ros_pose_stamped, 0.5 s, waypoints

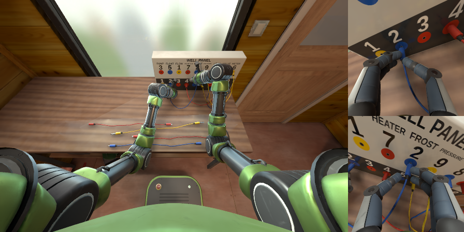R 718 -144 170, 84 0 -54, 25 -89 38, 18, tips 0 -18 146, 12 17 147, -12 17 147. L 717 22 65, 84 0 -54, -24 -89 -38, 6, tips 0 1 141, 12 -17 147, -12 -27 150. Base. Head 0 56. Camera 105 0 638, 55 0 -83, 0 -100 0
right_pose: {position: {x: 0.7182, y: -0.1441, z: 0.1703}, orientation: {x: 0.854, y: 0.205, z: 0.466, w: 0.109}}
right_gripper: {position: 0.0178}
right_thumb: {thumb_x: 0.0000, thumb_y: -0.0180, thumb_z: 0.1456}
right_index: {index_x: 0.0115, index_y: 0.0171, index_z: 0.1467}
right_middle: {middle_x: -0.0115, middle_y: 0.0166, middle_z: 0.1467}
left_pose: {position: {x: 0.7166, y: 0.0222, z: 0.0653}, orientation: {x: -0.854, y: 0.204, z: -0.465, w: 0.113}}
left_gripper: {position: 0.0063}
left_thumb: {thumb_x: 0.0000, thumb_y: 0.0015, thumb_z: 0.1408}
left_index: {index_x: 0.0115, index_y: -0.0172, index_z: 0.1466}
left_middle: {middle_x: -0.0115, middle_y: -0.0266, middle_z: 0.1496}
base: {forward: 0.0000, left: 0.0000, turn_left: 0.000}
head: {pan: 0.001, tilt: 0.981}

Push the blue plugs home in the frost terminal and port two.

right_pose: {position: {x: 0.7172, y: -0.1443, z: 0.1695}, orientation: {x: 0.854, y: 0.205, z: 0.466, w: 0.109}}
right_gripper: {position: 0.0041}
right_thumb: {thumb_x: 0.0000, thumb_y: -0.0105, thumb_z: 0.1456}
right_index: {index_x: 0.0115, index_y: 0.0097, index_z: 0.1467}
right_middle: {middle_x: -0.0115, middle_y: 0.0093, middle_z: 0.1467}
left_pose: {position: {x: 0.7165, y: 0.0262, z: 0.0656}, orientation: {x: -0.854, y: 0.204, z: -0.465, w: 0.113}}
left_gripper: {position: 0.0042}
left_thumb: {thumb_x: 0.0000, thumb_y: 0.0105, thumb_z: 0.1458}
left_index: {index_x: 0.0115, index_y: -0.0098, index_z: 0.1467}
left_middle: {middle_x: -0.0115, middle_y: -0.0101, middle_z: 0.1467}
base: {forward: 0.0002, left: -0.0001, turn_left: 0.001}
